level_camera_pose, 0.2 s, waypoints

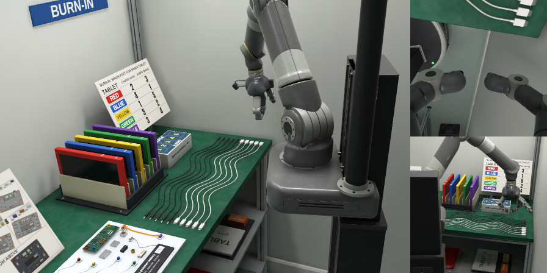R 196 667 1649, 12 99 2, 29 -5 95, 20, tips 0 -27 158, 30 125 157, 0 17 160, -30 125 157. Base. Camera 854, -2 41 91, 100 6 0
R549667662512599502529495595020t500500500i500500500m500500500r500500500 B500500500

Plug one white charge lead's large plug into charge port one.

R549669664513599507501493600015t500506500i500500501r500500501
